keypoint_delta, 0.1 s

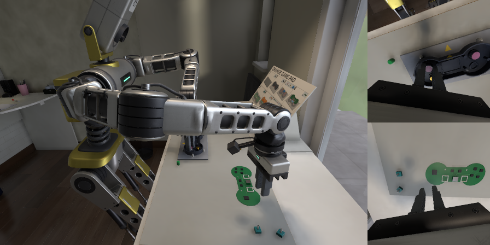R 189 404 405, 0 100 0, -17 0 99, 18. L -2 435 683, 0 100 0, 58 0 82, 16. Base. Camera 470, -3 43 90, 100 7 0

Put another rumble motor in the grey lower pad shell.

R500500500 L500502500509500512491500488 B500500500
